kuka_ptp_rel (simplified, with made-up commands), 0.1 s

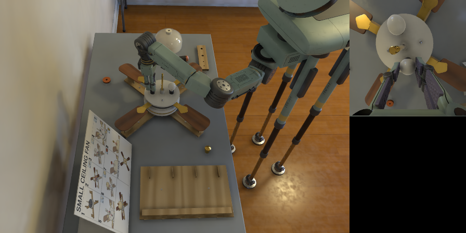R joints -29 105 79 87 71 106 153, 720 -147 942, -10 4 -99, 58 82 -3, 36. Torso joints 588. Base. Camera 1072 824 2042, -27 -54 -79, -92 39 5

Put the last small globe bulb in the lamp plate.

PTP_REL {A1 0.54, A2 0.43, A3 0.76, A4 -0.62, A5 -0.36, A6 0.38, A7 -3.01}
GRIP(51.4)
